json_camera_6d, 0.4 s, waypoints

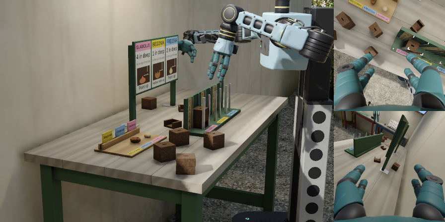R 84 -302 2387, -20 51 -84, -92 -39 -1, 103, tips 19 -59 131, 19 60 132, -19 60 132, -19 -60 132. L 175 -129 1639, -26 94 23, 3 -23 97, 69, tips 19 43 132, 19 -43 131, -19 -43 131, -19 43 131. Base. Camera 498, 0 -97 -24
{"right": {"position": [0.084, -0.302, 2.387], "rotation": [0.332, -0.768, -0.547, -0.921, -0.389, -0.013], "gripper": 0.103, "thumb": [0.019, -0.059, 0.131], "index": [0.019, 0.060, 0.132], "middle": [-0.019, 0.060, 0.132], "ring": [-0.019, -0.060, 0.132]}, "left": {"position": [0.175, -0.129, 1.639], "rotation": [-0.966, -0.257, -0.032, 0.029, -0.231, 0.972], "gripper": 0.069, "thumb": [0.019, 0.043, 0.132], "index": [0.019, -0.043, 0.131], "middle": [-0.019, -0.043, 0.131], "ring": [-0.019, 0.043, 0.131]}, "base": [0.000, 0.000, 0.000]}

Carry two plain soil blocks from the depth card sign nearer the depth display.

{"right": {"position": [0.042, -0.227, 2.341], "rotation": [0.154, -0.827, -0.540, -0.955, -0.266, 0.135], "gripper": 0.071, "thumb": [0.019, -0.042, 0.131], "index": [0.019, 0.043, 0.131], "middle": [-0.019, 0.043, 0.131], "ring": [-0.019, -0.043, 0.132]}, "left": {"position": [0.175, -0.129, 1.639], "rotation": [-0.966, -0.257, -0.032, 0.030, -0.231, 0.972], "gripper": 0.070, "thumb": [0.019, 0.043, 0.132], "index": [0.019, -0.043, 0.131], "middle": [-0.019, -0.043, 0.131], "ring": [-0.019, 0.043, 0.131]}, "base": [0.000, 0.000, 0.000]}
